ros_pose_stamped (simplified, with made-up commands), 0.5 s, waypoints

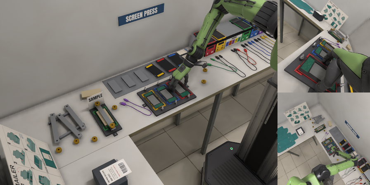R 269 -439 33, -2 -3 -100, 100 0 -2, 77, tips 15 1 124, 24 92 126, 6 93 126, -10 40 66. Base. Camera 1077 430 1128, -37 -61 -70, -85 53 -1
pose: {position: {x: 0.2688, y: -0.4391, z: 0.0334}, orientation: {x: 0.706, y: 0.708, z: -0.018, w: 0.005}}
gripper: {position: 0.0767}
thumb: {thumb_x: 0.0149, thumb_y: 0.0007, thumb_z: 0.1243}
index: {index_x: 0.0240, index_y: 0.0922, index_z: 0.1259}
middle: {middle_x: 0.0061, middle_y: 0.0927, middle_z: 0.1258}
ring: {ring_x: -0.0101, ring_y: 0.0404, ring_z: 0.0657}
base: {forward: 0.0000, left: 0.0000, turn_left: 0.000}

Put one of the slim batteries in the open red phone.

pose: {position: {x: 0.2815, y: -0.4706, z: 0.0549}, orientation: {x: 0.671, y: 0.738, z: -0.019, w: -0.066}}
gripper: {position: 0.0765}
thumb: {thumb_x: 0.0151, thumb_y: 0.0008, thumb_z: 0.1243}
index: {index_x: 0.0240, index_y: 0.0921, index_z: 0.1259}
middle: {middle_x: 0.0061, middle_y: 0.0929, middle_z: 0.1258}
ring: {ring_x: -0.0101, ring_y: 0.0404, ring_z: 0.0658}
base: {forward: 0.0001, left: 0.0000, turn_left: 0.000}
